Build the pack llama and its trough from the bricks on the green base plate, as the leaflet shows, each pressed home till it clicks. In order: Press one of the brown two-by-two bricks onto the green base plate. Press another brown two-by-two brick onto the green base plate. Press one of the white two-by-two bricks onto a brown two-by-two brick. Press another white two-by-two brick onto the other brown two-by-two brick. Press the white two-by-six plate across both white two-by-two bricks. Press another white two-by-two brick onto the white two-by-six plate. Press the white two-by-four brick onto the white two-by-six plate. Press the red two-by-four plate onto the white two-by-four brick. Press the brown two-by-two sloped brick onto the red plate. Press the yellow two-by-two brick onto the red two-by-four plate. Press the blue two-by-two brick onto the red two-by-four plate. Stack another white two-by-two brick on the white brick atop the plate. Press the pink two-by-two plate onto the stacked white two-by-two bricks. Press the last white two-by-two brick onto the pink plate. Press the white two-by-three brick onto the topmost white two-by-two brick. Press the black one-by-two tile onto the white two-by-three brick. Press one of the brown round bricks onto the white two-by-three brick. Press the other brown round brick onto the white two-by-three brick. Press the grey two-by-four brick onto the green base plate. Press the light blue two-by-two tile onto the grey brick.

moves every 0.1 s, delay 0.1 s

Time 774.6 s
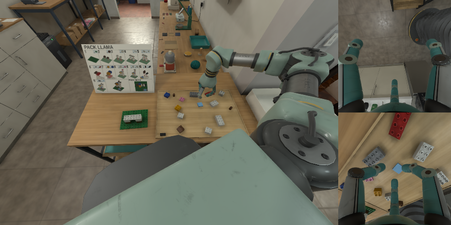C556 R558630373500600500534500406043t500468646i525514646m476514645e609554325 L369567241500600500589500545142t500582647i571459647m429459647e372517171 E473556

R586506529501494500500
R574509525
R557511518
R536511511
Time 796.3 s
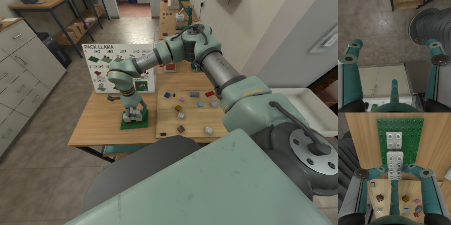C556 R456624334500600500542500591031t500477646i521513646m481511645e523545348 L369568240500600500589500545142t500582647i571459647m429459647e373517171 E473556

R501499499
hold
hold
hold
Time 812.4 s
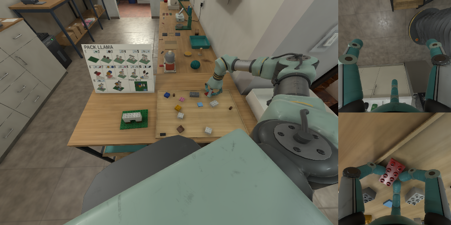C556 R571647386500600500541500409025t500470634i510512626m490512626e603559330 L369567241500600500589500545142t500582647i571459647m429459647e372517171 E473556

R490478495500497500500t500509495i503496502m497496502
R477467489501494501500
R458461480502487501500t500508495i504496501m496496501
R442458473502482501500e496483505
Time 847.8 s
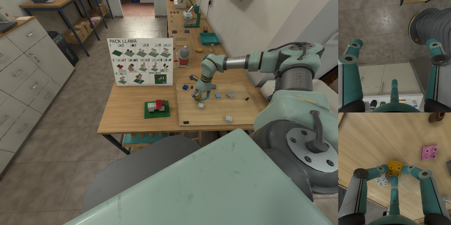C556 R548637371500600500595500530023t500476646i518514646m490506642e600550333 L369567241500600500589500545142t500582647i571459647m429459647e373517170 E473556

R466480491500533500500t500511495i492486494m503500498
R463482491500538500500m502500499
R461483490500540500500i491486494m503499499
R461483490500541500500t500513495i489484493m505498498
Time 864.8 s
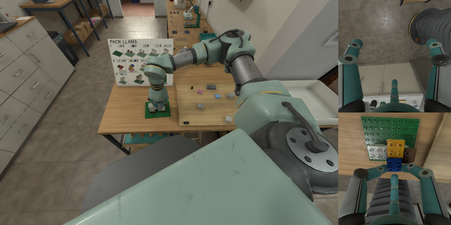C556 R486624343499600501592502462023t500475646i521512646m492504641e555550351 L369568240500600500589500545142t500582647i571459647m429459647e373518171 E473556

R502506499
hold
hold
R501502500
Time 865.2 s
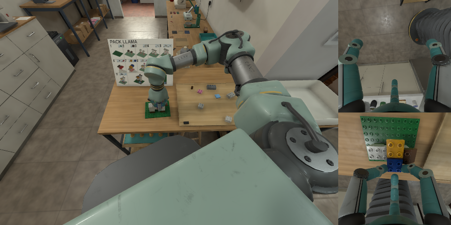C556 R486625343499600502592502462022t500475646i520512646m493504641e555550351 L369568241500600500589500545142t500582647i571459647m429459647e373518171 E473556

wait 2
R502501500t499508497i494490496
R502500500t500503499i498496499
Rt500499500i501500500m499500500
R502497500t500498500i502501500m498501500
R501488502499500500500t500497500i503501500m496502500
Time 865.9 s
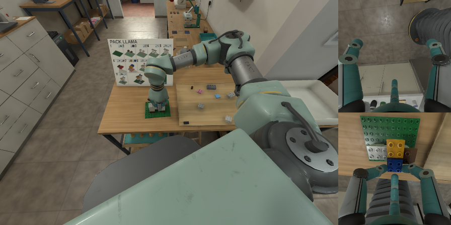C556 R486625343499600502592502462024t500474646i521514646m492504641e555550351 L369568241500600500589500545142t500582647i571459647m429459647e373518171 E473556

R501478506t500496500i504501500m496503501
R499476513499500499500t500494500i506502500m487508503
R499481518499500499500t500496500i504502500m486508504
R499489516t500499500i502501500m487507504
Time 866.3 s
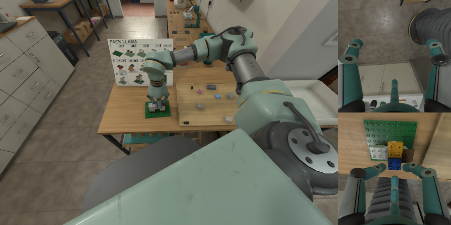C556 R485620346500600501592501462039t500468646i526515646m482511644e555547351 L369568240500600500589500545142t500582647i571459647m429459647e373518170 E473556

Rm491505503
hold
hold
hold
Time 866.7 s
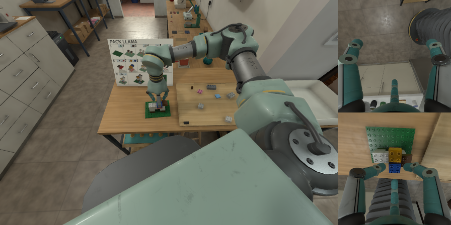C556 R485618349500600500592500462046t500469646i527516646m474515646e555546350 L369568240500600500589500545142t500582647i571459647m429459647e373518170 E473556

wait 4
R501500500t500505500i496498500m504498500
hold
R501501500t500505500m504498500
R502501500t500505500i496498500m504497500
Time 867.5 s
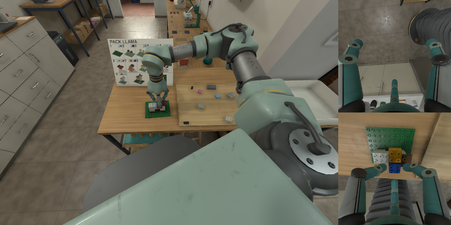C556 R485619349500600500592500462039t500473646i524514646m477514646e554546351 L369568240500600500589500545142t500582647i571459647m429459647e373518170 E473556

Rt500505500i496498500m504497500
R502500500t500505500i497498500m504497500
R502500500t500505500i496498500m504498500
Rt500505500i497498500m504498500
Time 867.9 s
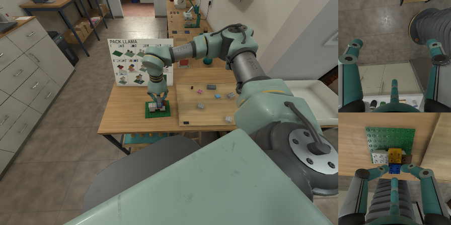C556 R485619349500600500592500462030t500478646i521512646m480511646e554546351 L369568240500600500589500545142t500582647i571459647m429459647e373518170 E473556

R501501500t500505500i497498500m504498500
Rt500505500i496497500m504498500
Rt500505500m504498500
R501500500t500505500i496498500m504498500
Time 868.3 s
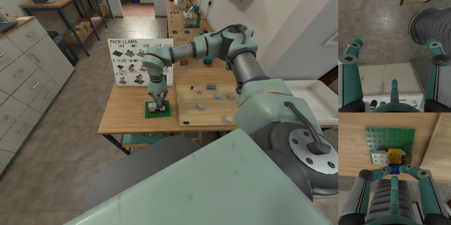C556 R485620349500600500592500462018t500485647i517510646m485509647e554547351 L369568240500600500589500545142t500582647i571459647m429459647e373518170 E473556

Rt500505500i496498500m504497500
R502500499t500505500i496498500m504497500
R502500499t500505500i496498500m504497500
R502501499t500505500i496497500m505498500
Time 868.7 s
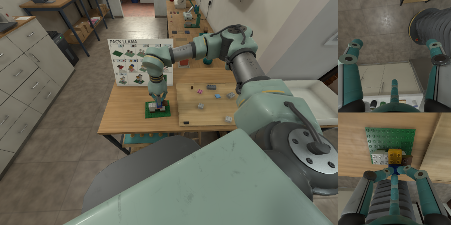C556 R485620349500600500592500462009t500490647i513508646m489506647e554547351 L369568240500600500589500545142t500582647i571459647m429459647e373518170 E473556

R502505500t500504500i496497500m505498500
R501510500i496497500m505497500
R501514499i496498500m505497499
R502516499i495497500
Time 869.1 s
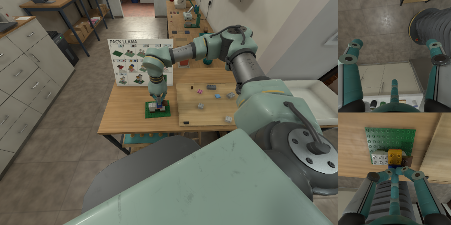C556 R485621350500600501592501462000t500494647i509505647m493505648e554548351 L369568240500600500589500545142t500582647i571459647m429459647e373518171 E473556

R502515498i498499499
R502514498t500506497i493495496m509494495
R502509498t500511494i487492492m515490490
R503503498t500513492i483490489m518488487
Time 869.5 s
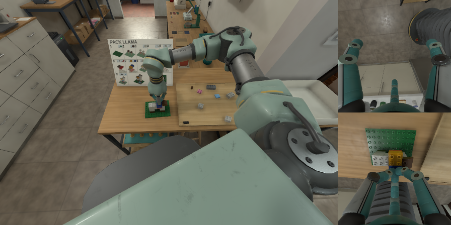C556 R484621351499600501592501462000t500496646i507505646m494505648e554548352 L369568241500600500589500545142t500582647i571459647m429459647e372518172 E473556

R504497498m518488487
R504492497
R504491497i485490490
Rt500513493
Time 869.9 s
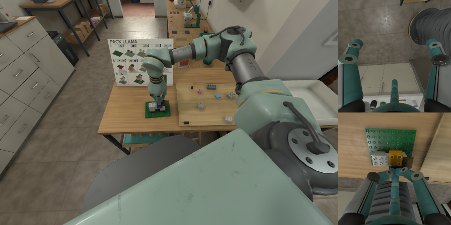C556 R485621349500600500592500462000t500496646i506505646m494505647e555547350 L369568241500600500589500545142t500582647i571459647m429459647e373518170 E473556

hold
hold
hold
hold
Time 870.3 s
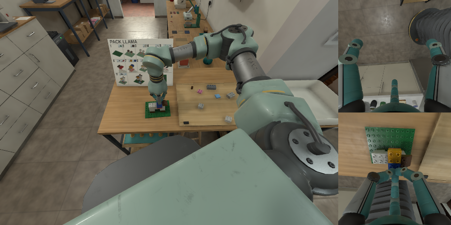C556 R485619349500600500592500462000t500496646i506505646m494505647e555546351 L369568240500600500589500545142t500582647i571459647m429459647e373518171 E473556

R501499500
R501498500t500512493
R501493499t500502496i494496494m508495492
R504488500t500487499i510506499m490505498
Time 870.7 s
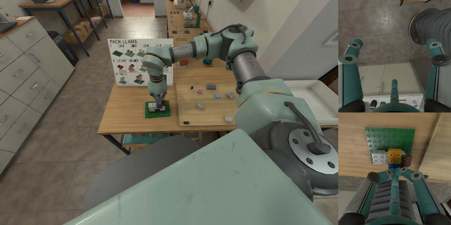C556 R485619349500600500592500462000t500495646i506505646m494505647e555546350 L369568240500600500589500545142t500582647i571459647m429459647e373518170 E473556

R516486501500503500500t500476500i521512501m478512500
R532489503500507500500t500479501i522513502m477513501
R554500505500513500500t500481501i516509502
R572511507500517500500
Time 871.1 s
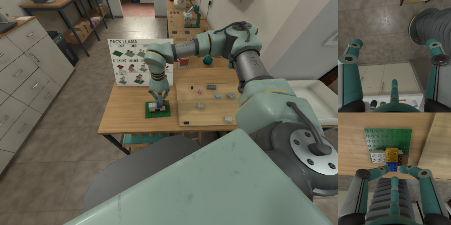C556 R490616350500600500591500459040t500474646i524515646m476515646e562544350 L369568240500600500589500545142t500582647i571459647m429459647e373518170 E473556

R584520509500521500500
R590525509500522500500t500499500m499500500
R591527509500523500500m501499500
R591527508500523500500i500499500m501499500
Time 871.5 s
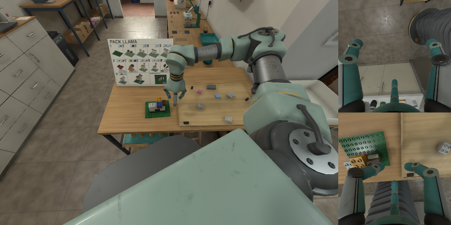C556 R514622353500600500581500441051t500466646i529517647m471517646e585549342 L369568240500600500589500545142t500582647i571459647m429459647e373518170 E473556

R589528508500522500500
R584528507500521500500
R568527505500515499500
R549524504500509499500
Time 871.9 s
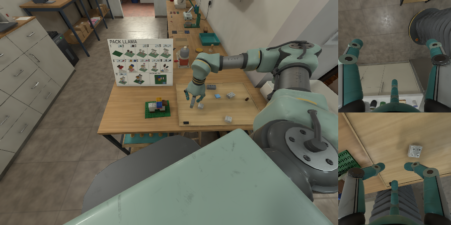C556 R537629355499600500567500426050t500467646i529516647m472517646e601552332 L369568241500600500589500545142t500582647i571459647m429459647e372518171 E473556

R529516502
hold
hold
R502500499
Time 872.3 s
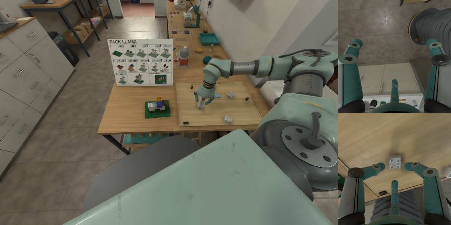C556 R549635356500600500561500421050t500467646i529516647m472516646e608554326 L369568241500600500589500545142t500582647i571459647m429459647e372518171 E473556

hold
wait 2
R500499499
R499499499
hold
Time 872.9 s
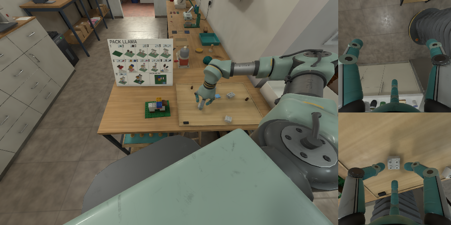C556 R549636356500600500561500421050t500467646i529516647m472516646e608554326 L369568241500600500589500545142t500582647i571459647m429459647e372518171 E473556

R499499499
hold
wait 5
R500504499
R500509499500499501500
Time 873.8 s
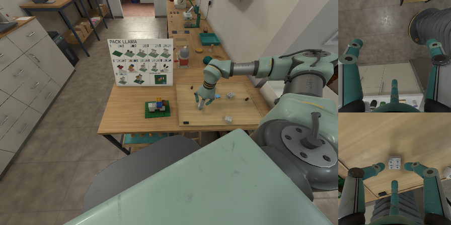C556 R549636356500600500561500421050t500467646i529516647m472516646e608554326 L369568241500600500589500545142t500582647i571459647m429459647e372518171 E473556

R500515498
R501516499
R501514499500499500500
R501511499
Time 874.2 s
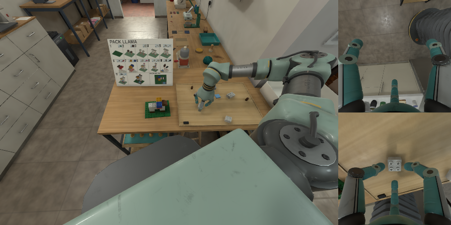C556 R549640356500600500562500421050t500467646i529516647m472516646e607556326 L369568241500600500589500545142t500582647i571459647m429459647e372518171 E473556

hold
R500503499
hold
hold
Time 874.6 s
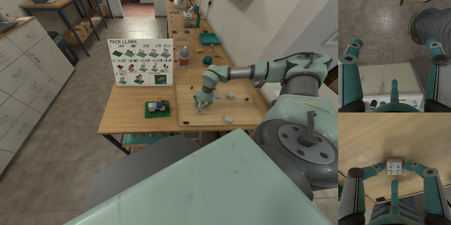C556 R549642356500600500562500422050t500467646i529516647m472516646e607556327 L369568241500600500589500545142t500582647i571459647m429459647e372518171 E473556

hold
Rt500503500i496498500m503498500
Rt500511500i490495500m510494500
Rt500509500i493496500m507496500
Rt500505499i493496498m507496498
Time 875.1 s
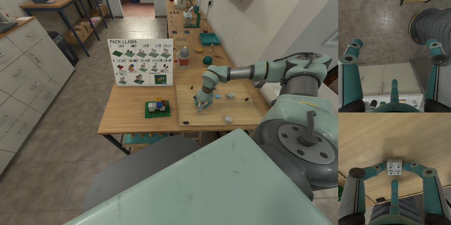C556 R549643356500600500562500422043t500470646i526515647m474515647e607556327 L369568241500600500589500545142t500582647i571459647m429459647e372518171 E473556

Rt500510496i485491493m514492494
Rt500517492i477486487m521488488
R501498499t500518492i479486488m519489489
R501493499t500519492i482482489m513493493
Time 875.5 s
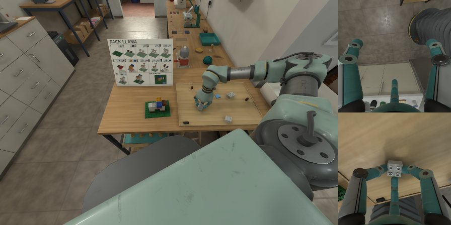C556 R549642356500600500562500422023t500476646i516514645m489506641e607556327 L369568241500600500589500545142t500582647i571459647m429459647e372518171 E473556

R499486499t500517493i486483491m508496496
R490475499500504500500t500513495i490485494m504498499
R477466498500509500500i491484493e490487511
R458458497500517500500i491484493
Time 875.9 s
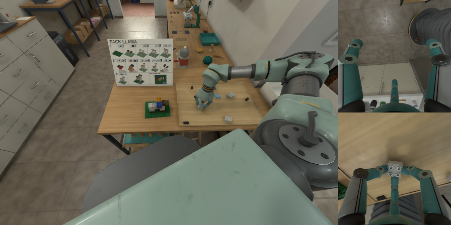C556 R548638356500600500561500421023t500476646i517514646m490506642e607555327 L369568241500600500589500545142t500582647i571459647m429459647e372518171 E473556

R441455496500524500500m503497498
R430453495500529500500t500512495i492485494
R424452495500532500500t500514495i490484493m504497498
R422454494500533500500t500515494i489482492m506496497
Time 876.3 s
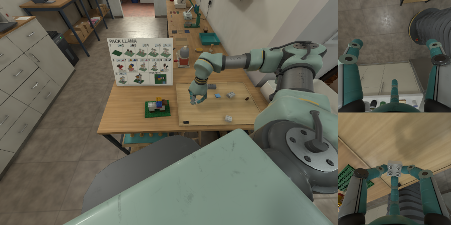C556 R534626355500600500544500410023t500475646i518513646m490506642e599550334 L369567241500600500589500545142t500582647i571459647m429459647e373517171 E473556

R420456494500534500500t500517493i487481491m507495496
R418461493500534500500t500516493i488482491m506496496
R416468493500534500500m504497497
R414483493500534500500t500515494i489483492m503497498
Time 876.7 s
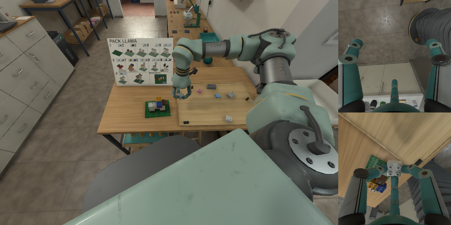C556 R507612354500600500507500400023t500475646i519512646m491505642e573546347 L369567240500600500589500545142t500582647i571459647m429459647e373517171 E473556

R414500494500534500500
R420520494500532500500t500514494m502498499
R429534495500530501500i490483492
R447538495500521501500
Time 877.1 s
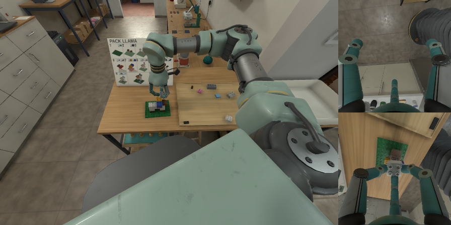C556 R482612352501600500473500404023t500475646i519512646m491506642e549550351 L369567240500600500589500545142t500582647i571459647m429459647e373517170 E473556

R464535496501513501500m501498499
R481523498
hold
R498504499
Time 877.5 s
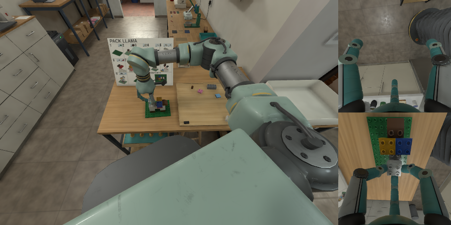C556 R470622351501600500459500409023t500475646i520512646m490505642e540557350 L369567240500600500589500545142t500582647i571459647m429459647e373517170 E473556

R501501499500500501500
hold
hold
hold
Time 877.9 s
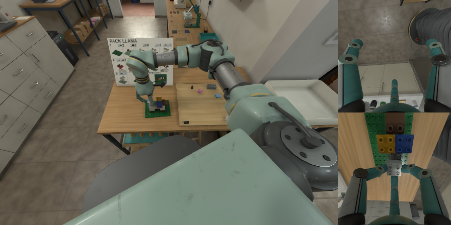C556 R469623351500600500458500409023t500475646i520512646m490505642e540557350 L369567240500600500589500545142t500582647i571459647m429459647e373517170 E473556

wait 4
R502498500
hold
hold
R503500499501498497500
R503502498502497495500
R503503497502496494500m500498499
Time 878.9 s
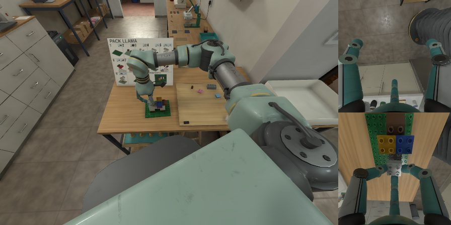C556 R470623351502600501460501408023t500475646i520511646m490505642e539557350 L369567240500600500589500545142t500582647i571459647m429459647e373517170 E473556

R502504497502497495500
R502504498502498496500
R502504499
R502503500501499499500t500515494i488483492m502498499
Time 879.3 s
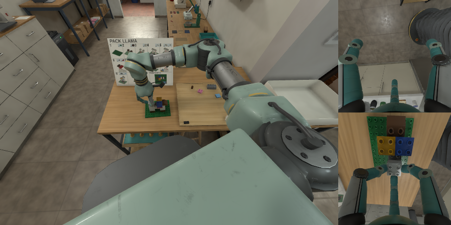C556 R470625351507600503462505408024t500475646i520512646m490504642e537556350 L369567240500600500589500545142t500582647i571459647m429459647e373517170 E473556

hold
R501502499
R501501499
hold
Rm501499500
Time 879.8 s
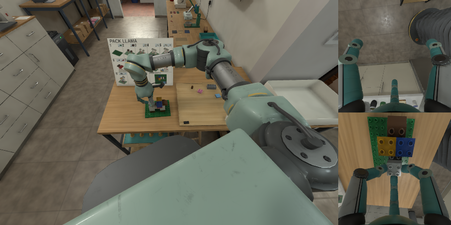C556 R470625351507600503463506407023t500475646i520512646m490504642e536557350 L369567240500600500589500545142t500582647i571459647m429459647e373517171 E473556

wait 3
R501498499i489484493m500500499
R501496499
hold
R500496498
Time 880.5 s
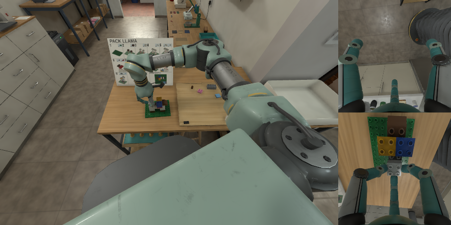C556 R470625351507600503463506407024t500475646i520512646m489505642e536556350 L369567240500600500589500545142t500582647i571459647m429459647e373517170 E473556

Ri488483492
R500498498
R501500499
R501501499
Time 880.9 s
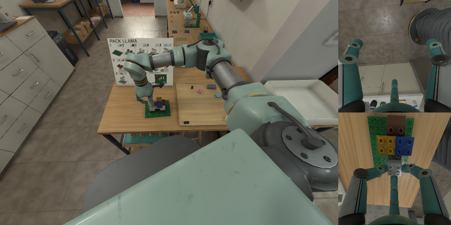C556 R470625351507600503463506407024t500475646i520512647m489505641e536556350 L369567240500600500589500545142t500582647i571459647m429459647e373517170 E473556

hold
R501502499
hold
R501502499
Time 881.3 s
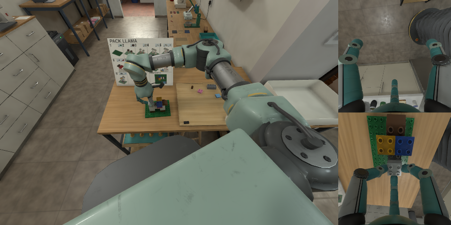C556 R470625351507600503463506407024t500475646i520512647m489505641e536557350 L369567240500600500589500545142t500582647i571459647m429459647e373517170 E473556

hold
R502501500i487483491m500500501
hold
hold
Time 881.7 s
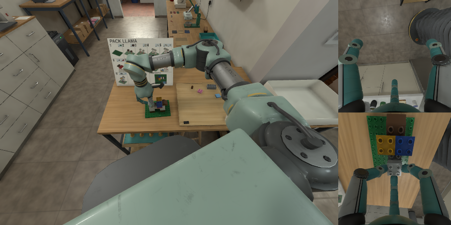C556 R470626351507600503463506407024t500475646i520512646m489505642e536557350 L369567240500600500589500545142t500582647i571459647m429459647e373517171 E473556

Ri487485492m506498497
hold
Ri489484492m501501499
hold
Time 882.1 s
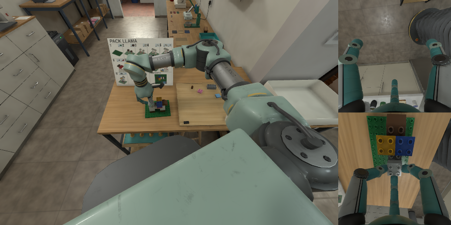C556 R470626351507600503463506407023t500475646i520512646m490505642e536557350 L369567241500600500589500545142t500582647i571459647m429459647e373517171 E473556

Rt501513494i489485492m499501500
Rt501514494
Rt501515493i487484491m502499499
R501503499t500517493i484483490m508496496
R501507499t501518492i484481489m506498497
R501510499t501517493i485481490
R502512499t501516493m503499498
Ri486482490
